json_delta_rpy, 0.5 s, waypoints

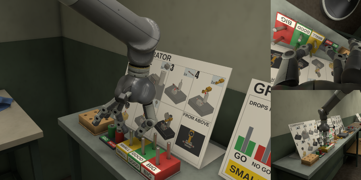R 599 -96 93, -7 7 -99, -61 79 10, 21, tips 0 -23 176, 30 108 169, 0 21 178, -30 108 170. Camera 299 -718 481, 42 84 -36, 90 -44 1

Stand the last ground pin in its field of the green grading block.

{"arm": {"position": {"x": -12.1, "y": -2.8, "z": 62.5}, "rotation": {"roll": 0.0, "pitch": -0.1, "yaw": 0.0}, "grip": 0.39, "thumb": {"thumb_x": 0.0, "thumb_y": -19.4, "thumb_z": 0.0}, "index": {"index_x": 0.0, "index_y": 15.8, "index_z": -11.3}, "middle": {"middle_x": 0.0, "middle_y": 19.7, "middle_z": 0.0}, "ring": {"ring_x": 0.0, "ring_y": 17.1, "ring_z": -12.4}}}
